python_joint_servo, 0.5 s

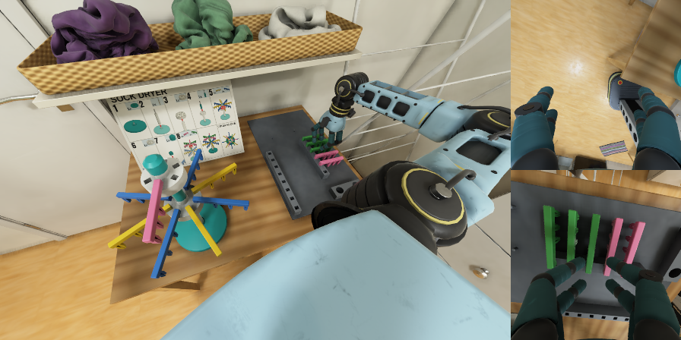R joints 100 106 -107 100 -89 83 5, 326 -547 95, 2 8 -100, -98 18 0, 28, tips 18 -22 131, 19 22 131, -19 22 131, -19 -22 131. L joints 23 101 -11 123 -74 95 -60, 354 377 237, 0 0 -100, 0 -100 0, 112, tips 19 66 131, 19 -66 131, -19 -66 131, -19 66 131. Torso joints 632. Base. Head -38 54. Camera 109 -46 572, 46 -36 -81, -62 -79 0
right.servo_j([1.738, 1.847, -1.862, 1.740, -1.554, 1.441, 0.079])
right.gripper.move(0.028)
right.move_thumb(0.018, -0.022, 0.131)
right.move_index(0.019, 0.022, 0.131)
right.move_middle(-0.019, 0.022, 0.131)
right.move_ring(-0.019, -0.022, 0.131)
left.servo_j([0.403, 1.766, -0.193, 2.141, -1.300, 1.652, -1.046])
left.gripper.move(0.112)
left.move_thumb(0.019, 0.066, 0.131)
left.move_index(0.019, -0.066, 0.131)
left.move_middle(-0.019, -0.066, 0.131)
left.move_ring(-0.019, 0.066, 0.131)
torso.move(0.632)
base.move(0.000, 0.000, 0.000)
head.move(-0.663, 0.943)

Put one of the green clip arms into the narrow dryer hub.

right.servo_j([1.691, 1.806, -1.930, 1.641, -1.548, 1.320, 0.180])
left.servo_j([0.404, 1.767, -0.195, 2.142, -1.300, 1.651, -1.046])
